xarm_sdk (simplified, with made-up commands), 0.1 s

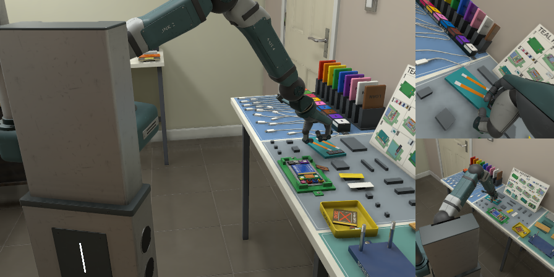R 433 -527 38, 5 4 -100, 48 -88 -1, 9, tips 18 29 106, 18 63 108, 7 44 74. Base. Camera -829 -454 573, 90 21 -38, 21 -98 -3
arm.set_servo_cartesian([433.2, -526.7, 37.6, -179.7, -3.6, 28.8])
arm.set_gripper_position(77)
arm.move_thumb(17.5, 29.4, 105.9)
arm.move_index(17.8, 62.7, 107.6)
arm.move_middle(6.6, 43.6, 73.8)
base.move(0.0, 0.0, 0.0)

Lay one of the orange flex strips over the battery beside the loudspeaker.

arm.set_servo_cartesian([469.0, -539.1, 38.5, -179.9, -2.7, 32.0])
arm.set_gripper_position(75)
arm.move_thumb(17.6, 30.1, 106.0)
arm.move_index(17.9, 63.4, 107.5)
arm.move_middle(6.6, 43.9, 73.6)
